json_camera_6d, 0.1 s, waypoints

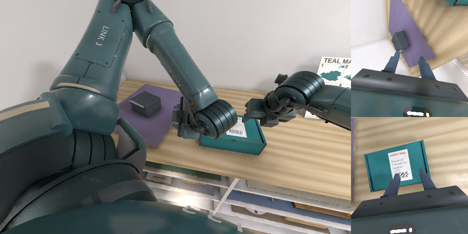R 276 12 476, 11 32 94, 98 12 -15, 50. L 4 -2 458, -36 -3 93, -8 100 0, 50. Base. Head 47 41. Camera 474, 0 -75 -66
{"right": {"position": [0.276, 0.012, 0.476], "rotation": [0.158, -0.941, 0.301, 0.981, 0.116, -0.153], "gripper": 0.050}, "left": {"position": [0.004, -0.002, 0.458], "rotation": [0.930, 0.079, 0.358, -0.083, 0.997, -0.003], "gripper": 0.050}, "base": [0.000, 0.000, 0.000], "head": [0.820, 0.718]}

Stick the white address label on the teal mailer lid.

{"right": {"position": [0.331, 0.016, 0.440], "rotation": [0.157, -0.939, 0.305, 0.982, 0.114, -0.153], "gripper": 0.051}, "left": {"position": [0.005, -0.001, 0.457], "rotation": [0.934, 0.079, 0.348, -0.084, 0.996, 0.001], "gripper": 0.050}, "base": [0.000, 0.000, 0.000], "head": [0.816, 0.718]}
